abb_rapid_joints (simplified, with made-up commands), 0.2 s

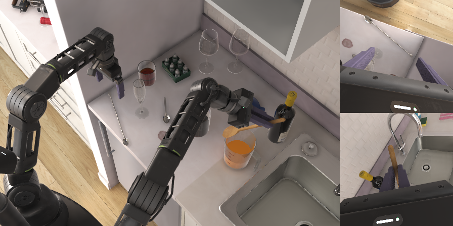R joints -23 39 -8 52 -65 75 -94, 723 -276 352, 52 -63 -58, -84 -50 -20, 11. L joints -21 24 -33 76 -7 80 -8, 546 305 184, 0 0 -100, 0 100 0, 110. Torso joints 549. Camera -24 -557 1527, 40 38 -84, 69 -73 -1
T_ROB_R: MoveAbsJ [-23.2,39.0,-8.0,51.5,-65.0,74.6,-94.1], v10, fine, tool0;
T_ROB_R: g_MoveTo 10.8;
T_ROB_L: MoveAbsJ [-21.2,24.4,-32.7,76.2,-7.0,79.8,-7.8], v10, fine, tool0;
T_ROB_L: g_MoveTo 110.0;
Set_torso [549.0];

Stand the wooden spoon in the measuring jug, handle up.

T_ROB_R: MoveAbsJ [-22.4,42.8,-9.2,46.3,-68.3,71.7,-99.2], v200, fine, tool0;
T_ROB_R: g_MoveTo 0.0;
